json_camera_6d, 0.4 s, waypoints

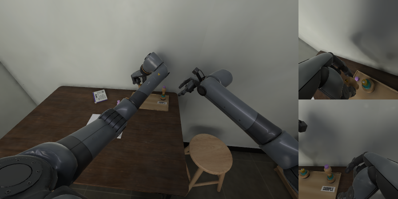R 180 -50 677, -61 50 62, 32 -56 76, 31, tips 17 13 124, 26 79 125, 6 44 75, -13 40 67. L -57 -88 775, 0 75 66, 80 39 -45, 9, tips 16 -28 123, 25 -63 125, 6 -45 63, -14 -43 56. Base. Head 21 41. Camera 553, 0 -75 -66
{"right": {"position": [0.180, -0.050, 0.677], "rotation": [-0.727, -0.662, -0.181, 0.320, -0.560, 0.764], "gripper": 0.031, "thumb": [0.017, 0.013, 0.124], "index": [0.026, 0.079, 0.125], "middle": [0.006, 0.044, 0.075], "ring": [-0.013, 0.040, 0.067]}, "left": {"position": [-0.057, -0.088, 0.775], "rotation": [0.597, -0.529, 0.603, 0.802, 0.393, -0.449], "gripper": 0.009, "thumb": [0.016, -0.028, 0.123], "index": [0.025, -0.063, 0.125], "middle": [0.006, -0.045, 0.063], "ring": [-0.014, -0.043, 0.056]}, "base": [0.000, 0.000, 0.000], "head": [0.360, 0.722]}

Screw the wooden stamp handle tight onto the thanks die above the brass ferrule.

{"right": {"position": [0.180, -0.050, 0.677], "rotation": [-0.727, -0.662, -0.181, 0.320, -0.560, 0.764], "gripper": 0.032, "thumb": [0.017, 0.013, 0.124], "index": [0.026, 0.079, 0.125], "middle": [0.006, 0.043, 0.075], "ring": [-0.013, 0.040, 0.066]}, "left": {"position": [-0.056, -0.088, 0.777], "rotation": [0.597, -0.528, 0.604, 0.802, 0.393, -0.450], "gripper": 0.000, "thumb": [0.023, -0.059, 0.111], "index": [0.022, -0.033, 0.110], "middle": [0.006, -0.044, 0.064], "ring": [-0.013, -0.043, 0.056]}, "base": [0.000, 0.000, 0.000], "head": [0.362, 0.720]}
